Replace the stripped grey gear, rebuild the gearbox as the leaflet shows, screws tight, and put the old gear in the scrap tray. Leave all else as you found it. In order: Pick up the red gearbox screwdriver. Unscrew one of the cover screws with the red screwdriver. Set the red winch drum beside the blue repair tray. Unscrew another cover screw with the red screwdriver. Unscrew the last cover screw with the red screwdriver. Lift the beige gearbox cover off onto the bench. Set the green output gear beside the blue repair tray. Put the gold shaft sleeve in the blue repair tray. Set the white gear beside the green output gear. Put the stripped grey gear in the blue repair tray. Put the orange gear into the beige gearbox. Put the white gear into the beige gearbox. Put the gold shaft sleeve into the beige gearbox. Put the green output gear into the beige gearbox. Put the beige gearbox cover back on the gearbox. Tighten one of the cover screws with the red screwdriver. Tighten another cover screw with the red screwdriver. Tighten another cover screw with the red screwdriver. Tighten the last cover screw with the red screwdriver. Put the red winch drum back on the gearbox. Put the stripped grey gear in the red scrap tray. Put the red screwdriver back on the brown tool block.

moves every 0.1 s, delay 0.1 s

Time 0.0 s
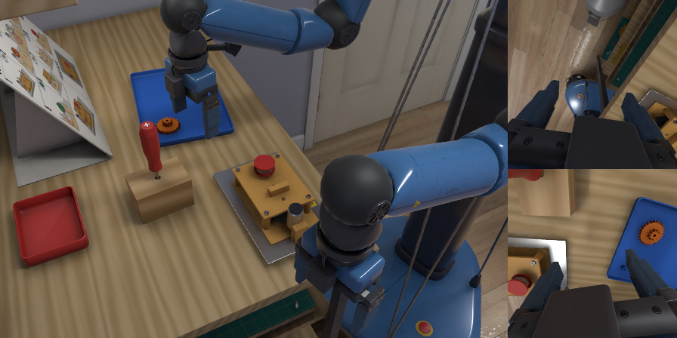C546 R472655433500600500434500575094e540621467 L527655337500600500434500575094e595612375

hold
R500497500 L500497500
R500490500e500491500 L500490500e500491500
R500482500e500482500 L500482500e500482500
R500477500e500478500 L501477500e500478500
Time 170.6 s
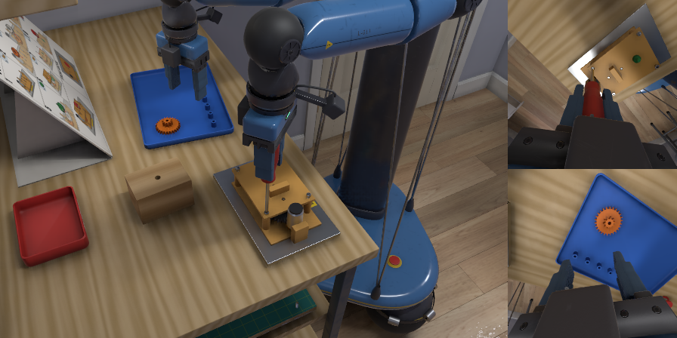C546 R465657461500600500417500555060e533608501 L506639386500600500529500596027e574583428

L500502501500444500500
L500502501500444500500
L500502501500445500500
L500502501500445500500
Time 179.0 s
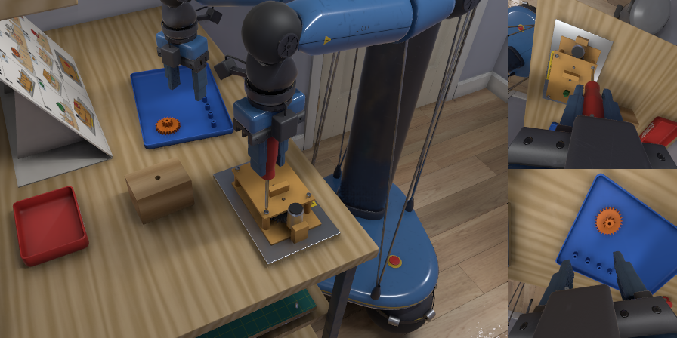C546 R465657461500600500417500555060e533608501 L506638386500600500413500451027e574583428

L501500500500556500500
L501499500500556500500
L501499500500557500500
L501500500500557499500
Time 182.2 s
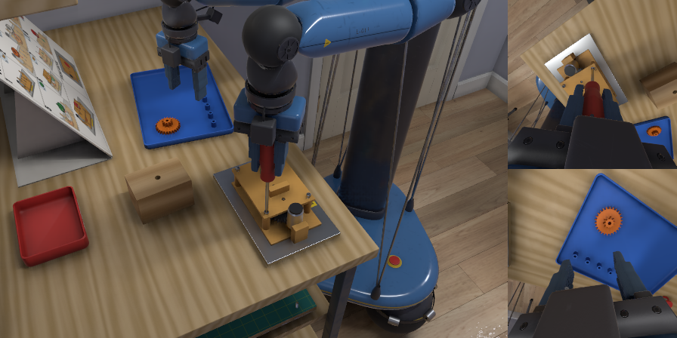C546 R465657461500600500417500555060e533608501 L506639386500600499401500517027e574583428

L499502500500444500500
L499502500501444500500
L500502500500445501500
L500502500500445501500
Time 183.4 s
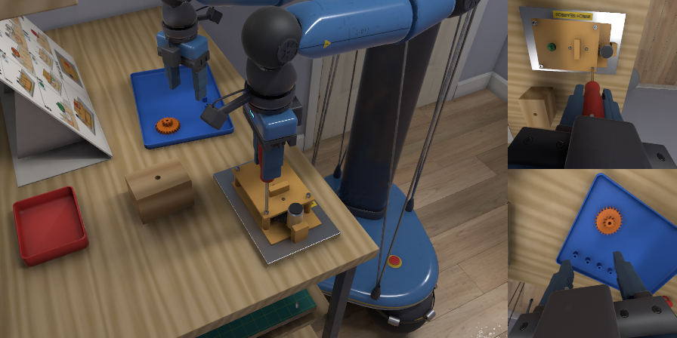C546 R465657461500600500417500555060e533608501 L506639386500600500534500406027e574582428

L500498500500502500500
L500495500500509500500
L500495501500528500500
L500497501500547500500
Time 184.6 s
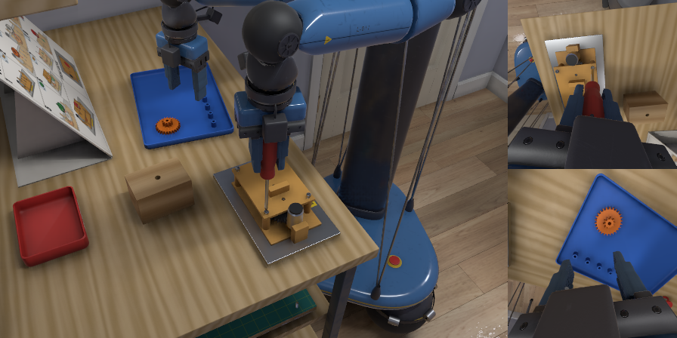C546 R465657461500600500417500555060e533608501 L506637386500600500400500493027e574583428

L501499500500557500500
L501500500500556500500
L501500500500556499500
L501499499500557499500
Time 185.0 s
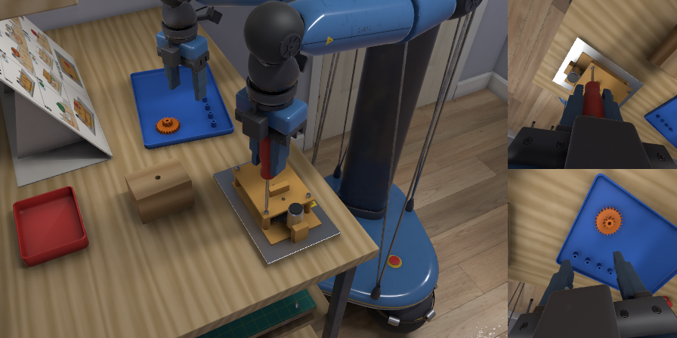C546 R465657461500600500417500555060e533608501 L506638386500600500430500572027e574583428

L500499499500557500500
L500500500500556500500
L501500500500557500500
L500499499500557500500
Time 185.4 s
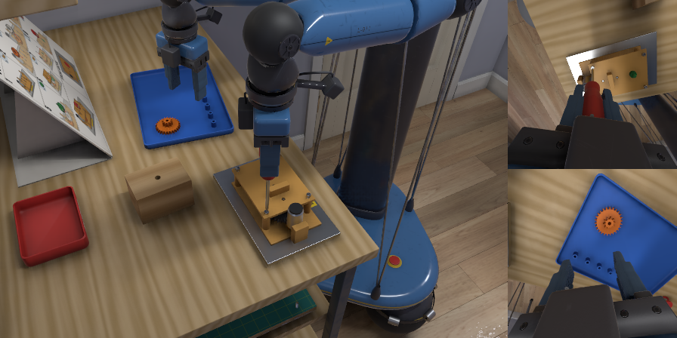C546 R465657461500600500417500555060e533608501 L506638386500600500510500599027e574583428

L500500499500556500500
L500500500500556500500
L500502500500557501500
L499503500500552501500
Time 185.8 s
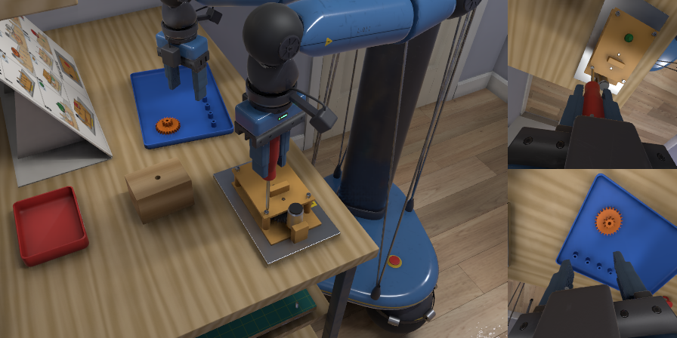C546 R465657461500600500417500555060e533608501 L506638386500600500583500556027e574582428

L500504500499528500500
L500503500500503500500
L500503500500489500500
L500503500500481500500
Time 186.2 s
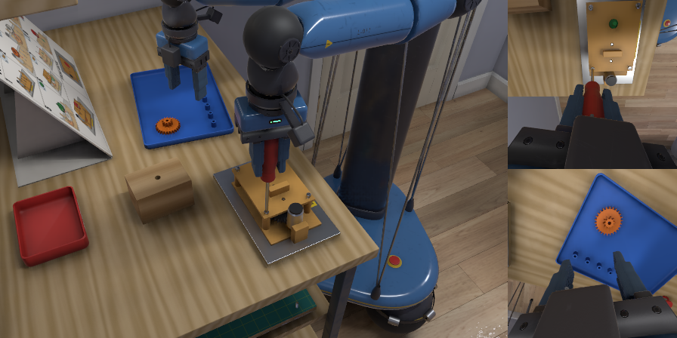C546 R465657461500600500417500555060e533608501 L506639386500600500596500527027e574582428

L501502500500466500500
L501502500500452500500
L501502500500445500500
L501502501500444500500
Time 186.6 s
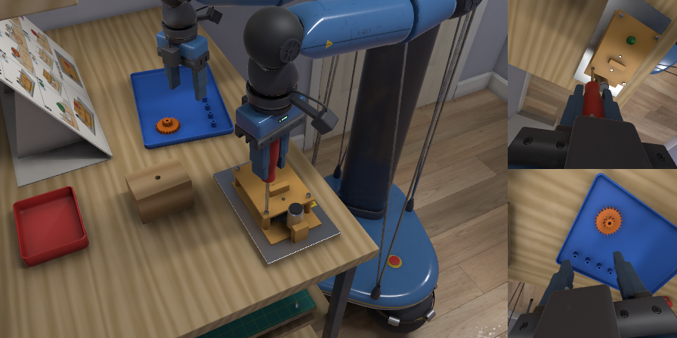C546 R465657461500600500417500555060e533608501 L506639386500600500566500575027e574583428

L501502501500444500500
L501502501500444500500
L500502501500445500500
L500502501501445500500
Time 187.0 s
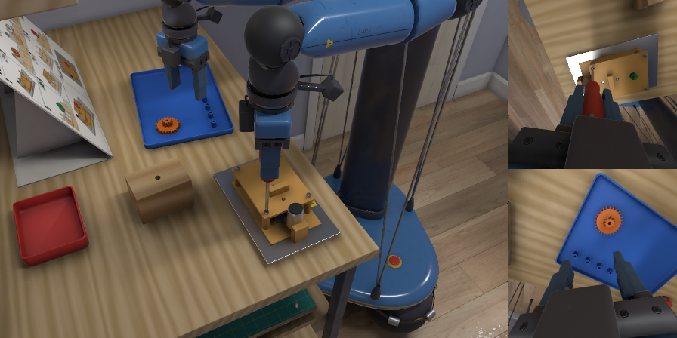C546 R465657461500600500417500555060e533608501 L506639386500600499487500599027e575583428

L500502501501444500500
L500502501500444500500
L500502501500444500500
L500502501500444500500
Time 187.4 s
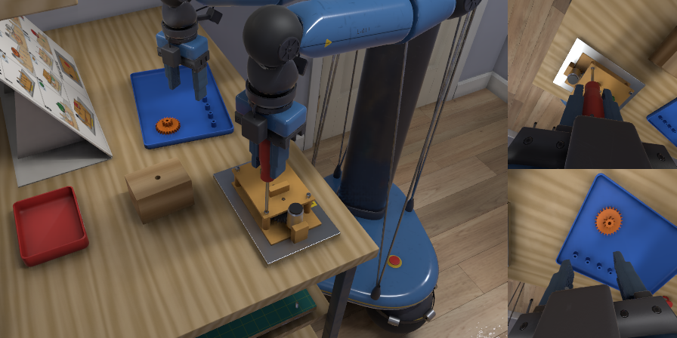C546 R465657461500600500417500555060e533608501 L506639386500600499417500556027e574583428

L500502500501444500500
L500502500501444501500
L500502500500444500500
L499502501500445500500
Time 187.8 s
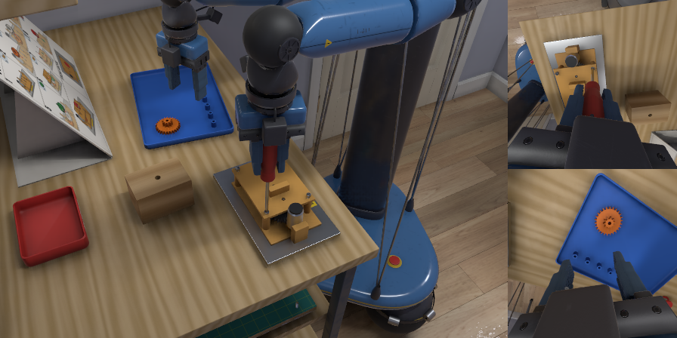C546 R465657461500600500416500555060e533608501 L506639386500600500403500475027e574583428

L499502500500445500500
L500502500500444500500
L500502500500444501500
L500502500500444501500
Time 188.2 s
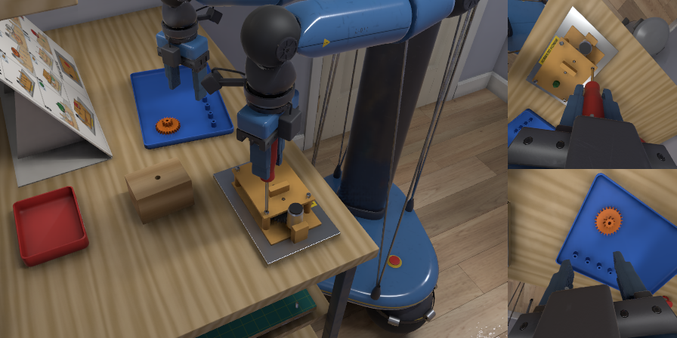C546 R465657461500600500417500555060e533608501 L506639386500600500455500411027e574582428

L500502499500444500500
L500502499500448500500
L500502500500468500500
L500502500500488500500
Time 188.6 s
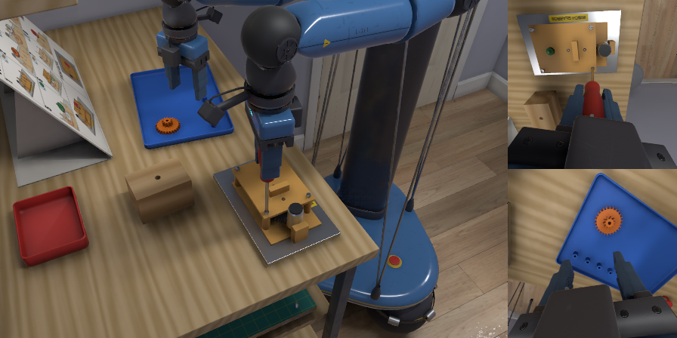C546 R465657461500600500417500555060e533608501 L506639386500600500529500404027e574582428

hold
hold
L500498500500502501500
L500495500500509501500
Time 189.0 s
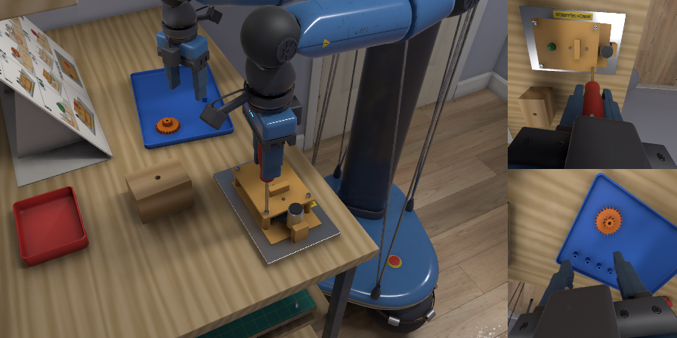C546 R465657461500600500417500555060e533608501 L506639386500600500533500406027e573582428

L500495500500528500500
L500497501500547500500
L500499502500555500500
L500499501500556500500
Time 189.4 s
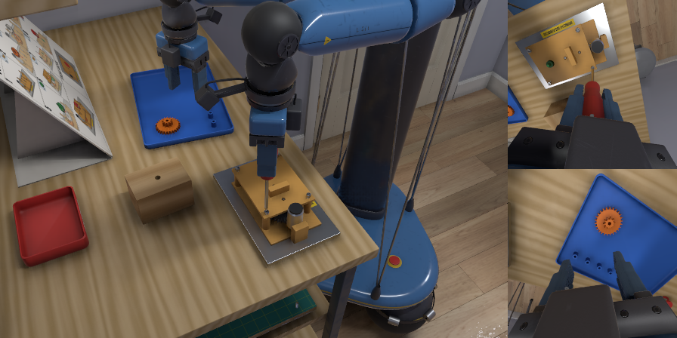C546 R465657461500600500417500555060e533608501 L506637386500600500482500402027e574582428

L501499501500556500500
L501499501500556500500
L501500501500556500500
L501500500500557500500
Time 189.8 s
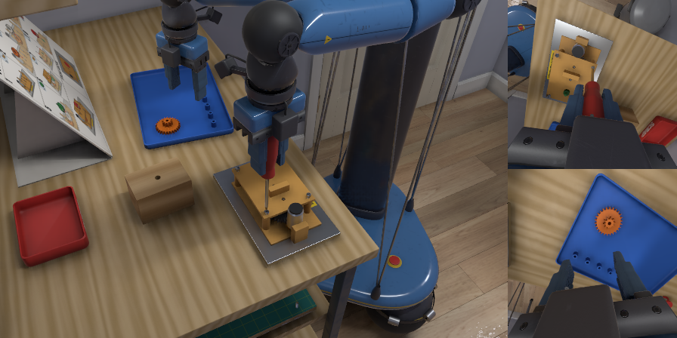C546 R465657461500600500417500555060e533608501 L506637386500600500413500451027e574583428

L501500500500557500500
L501499500500556500500
L501499500500556500500
L501500500499557500500
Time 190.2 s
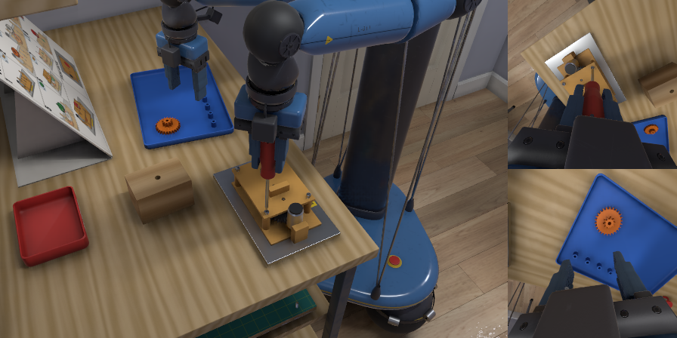C546 R465657461500600500417500555060e533608501 L506637386500600500406500535027e574583428

L501500500499557500500
L501499500500556500500
L500499499500556499500
L500500499500557500500
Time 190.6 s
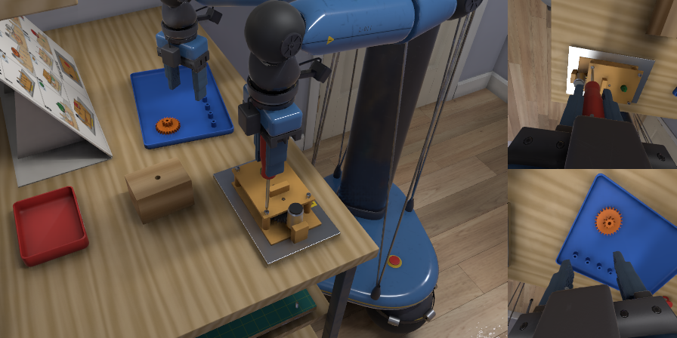C546 R465657461500600500417500555060e533608501 L506637386500600500467500594027e575583428

L500500500500557500500
L500500499499556500500
L500500499499556500500
L500500500500557500500
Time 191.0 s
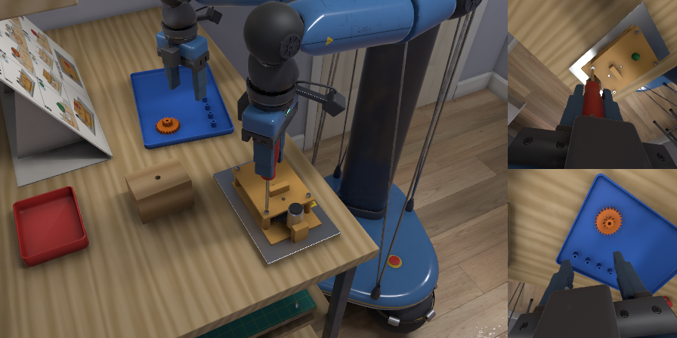C546 R465657461500600500417500555060e533608501 L506637386500600500551500586027e574583428

L500502500500557500500
L499503500500552500500
L500503500500528500500
L500503500500502500500
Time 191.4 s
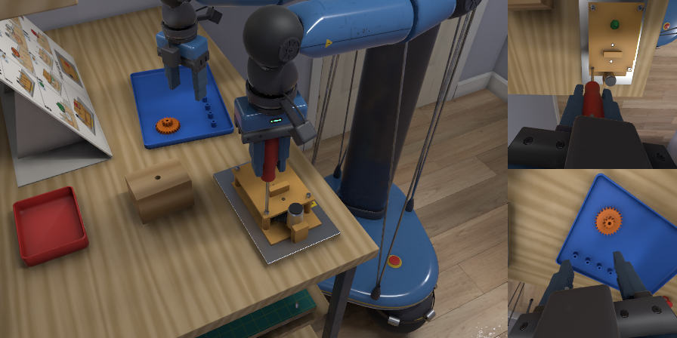C546 R465657461500600500417500555060e533608501 L506638386500600500597500524027e574583428

L501503500500489500500
L501503500500481500500
L501502500500466500500
L501502500500452500500
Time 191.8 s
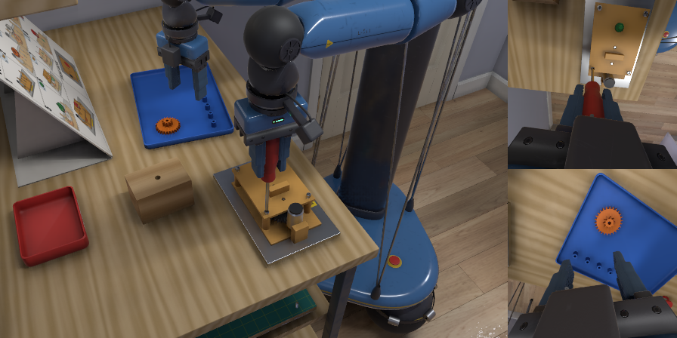C546 R465657461500600500417500555060e533608501 L506639386500600500590500544027e574583428

L501502500500445500500
L501502501500444500500
L501502501500444500500
L500502501500444500500
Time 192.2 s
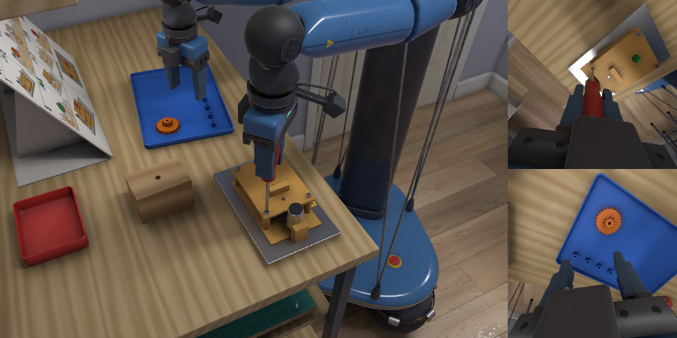C546 R465657461500600500417500555060e533608501 L506639386499600500529501596027e575583428

L500502501500444500500
L500502501501444500500
L500502500501444500500
L500502501500445500500
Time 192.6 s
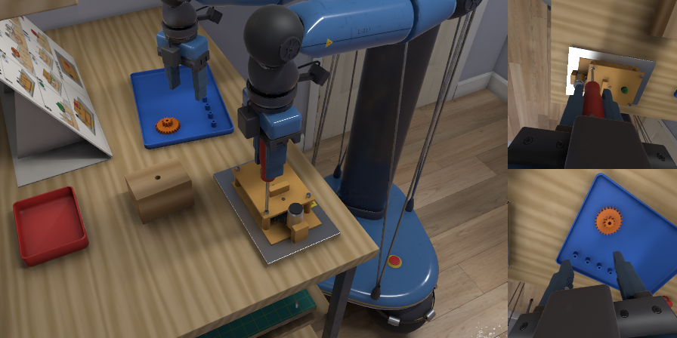C546 R465657461500600500416500555060e533608501 L506639386500600500447500585027e574583428

L500502501500444500500
L500502501500444500500
L500502500500444500500
L500502500500444501500
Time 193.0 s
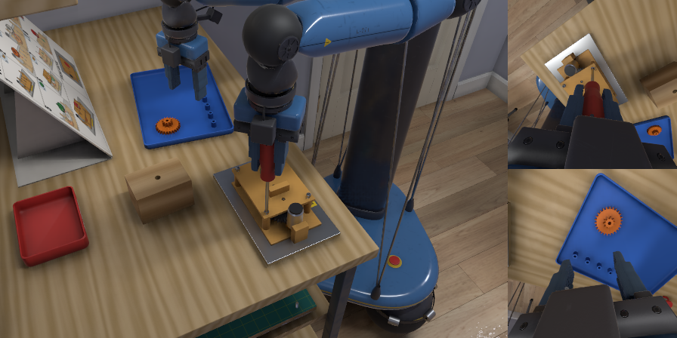C546 R465657461500600500417500555060e533608501 L506639386500600499401500517027e574583428

L500502500500445501500
L499502500501444500500
L499502500501444500500
L500502500500445500500
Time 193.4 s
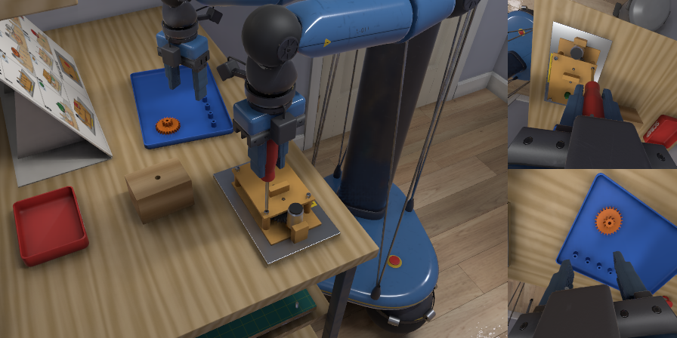C546 R465657461500600500416500555060e533608501 L506639386500600500422500437027e574582428

L500502500500445500500
L500502500500444501500
L500502500500444501500
L500502499500448500500
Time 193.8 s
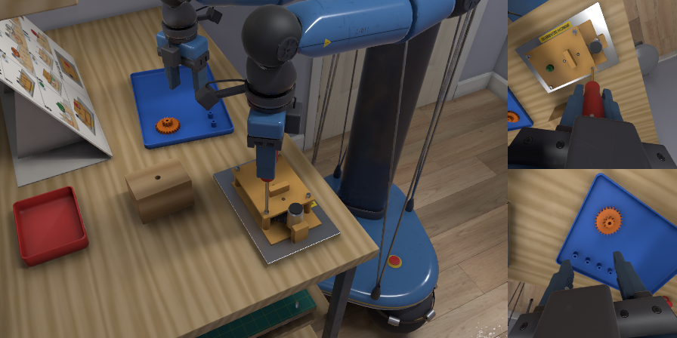C546 R465657461500600500416500555060e533608501 L506639386500600500495500400027e574582428

L500502499500468500500
L500502500500488500500
hold
hold
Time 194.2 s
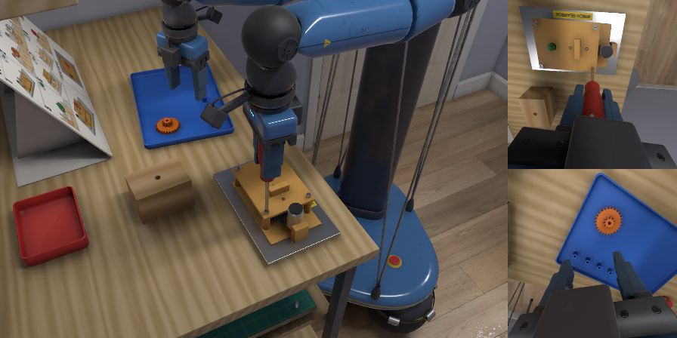C546 R465657461500600500417500555060e533608501 L506639386500600500534500406027e574582428

hold
L500498500500503500500
L500495500500509500500
L500495500500527500500
L500497501500547500500
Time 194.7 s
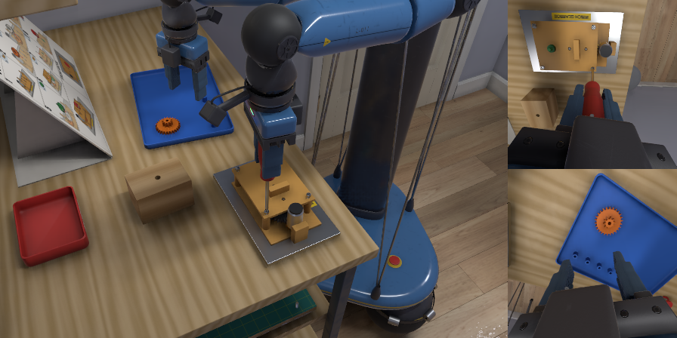C546 R465657461500600500417500555060e533608501 L506638386500600500527500404027e574582428

L500499502500555500500
L500499501500556500500
L501499501500556500500
L501499500500556500500
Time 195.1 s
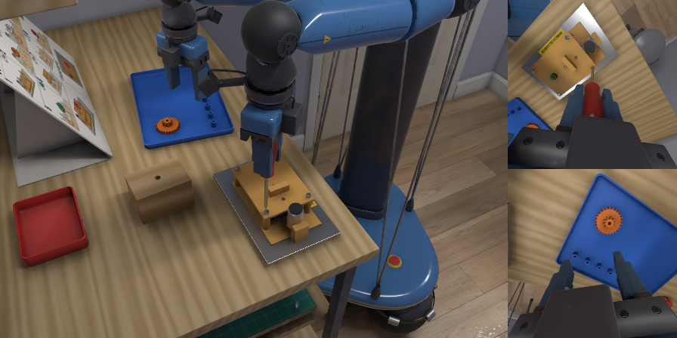C546 R465657461500600500417500555060e533608501 L506637386500600500451500413027e574582428

L501500500500557500500
L501500500500557500500
L501500501500557500500
L501499501500556500500
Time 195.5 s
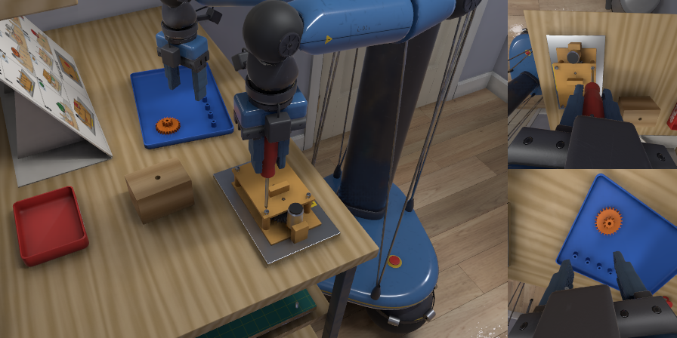C546 R465657461500600500417500555060e533608501 L506637386500600500402500482027e574583428

L501499500500556499500
L501500500500556499500
L500500500500557500500
L500499499500557500500
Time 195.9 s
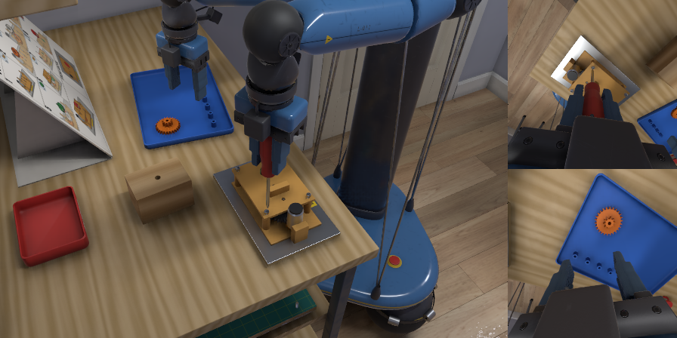C546 R465657461500600500417500555060e533608501 L506637386500600500423500563027e574583428

L501499499500556500500
L501500500500556500500
L500500500500557500500
L500500499500557500500
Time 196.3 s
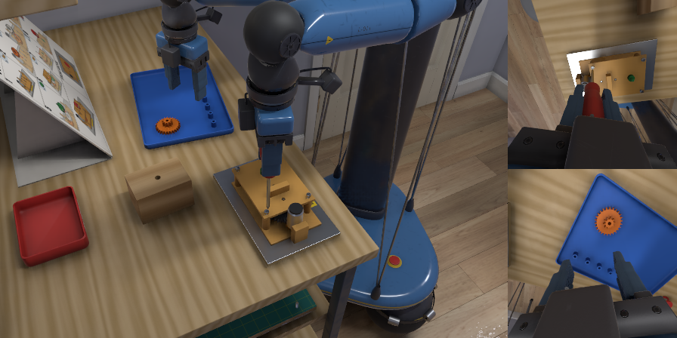C546 R465657461500600500417500555060e533608501 L506637386500600500499500600027e574583428

L500500499500556500500
L500500499500556500500
L499501500499557500500
L499503500499552501500
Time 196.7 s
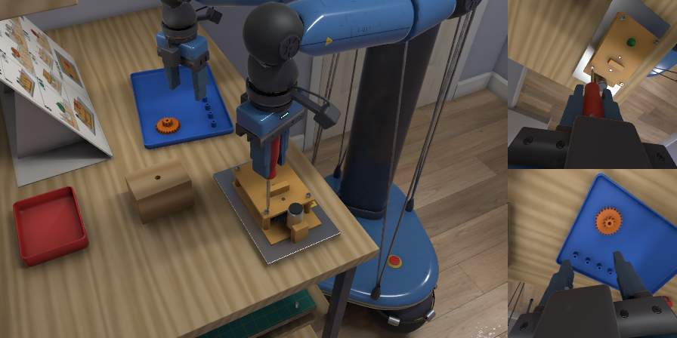C546 R465657461500600500417500555060e533608501 L506637386500600500576500564027e574582428

L500504500500528500500
L501503500500503500500
L500501500500489500500
L500501500500481500500
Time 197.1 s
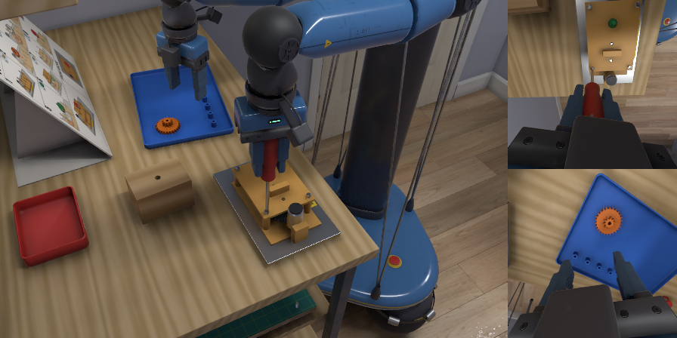C546 R465657461500600500417500555060e533608501 L506639386500600500597500525027e574583428

L501501500500466500500
L501501500500452500500
L501501500500447500500
L501500500500446500500
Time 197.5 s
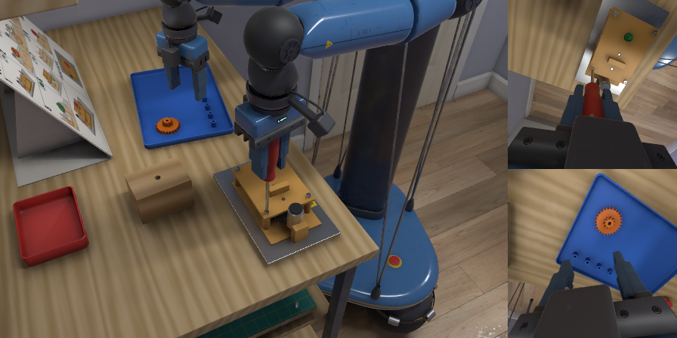C546 R465657461500600500417500555060e533608501 L506639386500600500572500569027e574583428

L501500501500445500500
L501500501500445499500
L501500501500446499500
L501500501500446500500
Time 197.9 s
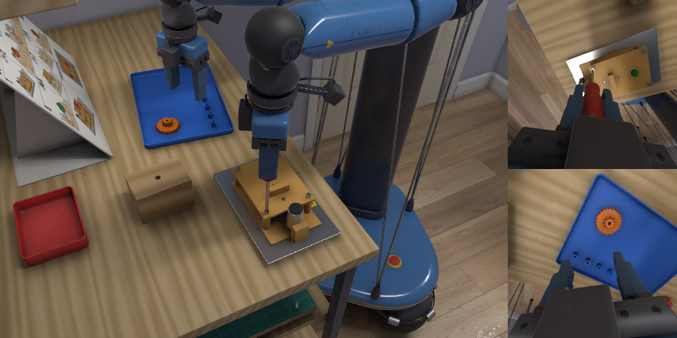C546 R465657461500600500417500555060e533608501 L506639386499600500497500600027e575583428

L501500501501445500500
L500500501501445500500
L500500501501445499500
L500500501501445500500
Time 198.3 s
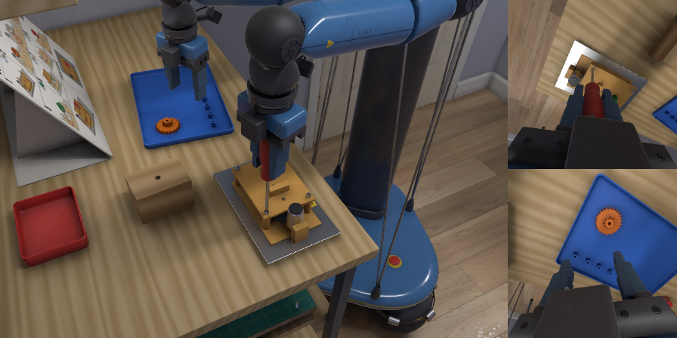C546 R465657461500600500416500555060e533608501 L506639386499600499423500564027e575583428

L500500501501445500500
L499500501501446500500
L499500501501446500500
L499500501501445501500
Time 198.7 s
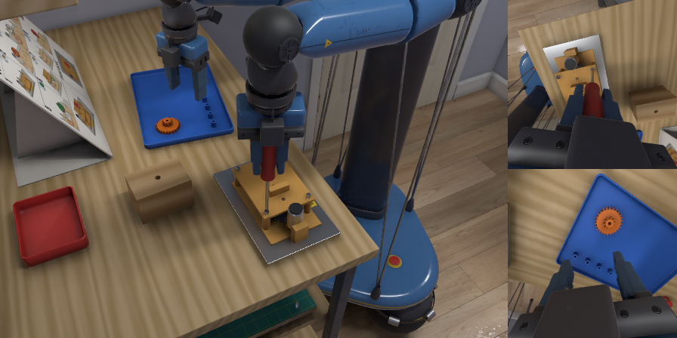C546 R465657461500600500416500555060e533608501 L506639386500600499401500484027e574583428

L499499501501445501500
L499499500501446501500
L499499500501446501500
L499499500500445501500
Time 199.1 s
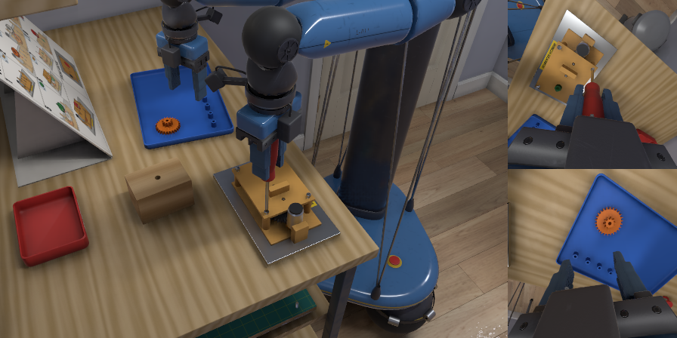C546 R465657461500600500416500555060e533608501 L506639386500600500446500416027e574583428

L499499500500445501500
L499499499500449501500
L499499499500469501500
L499499500500489501500
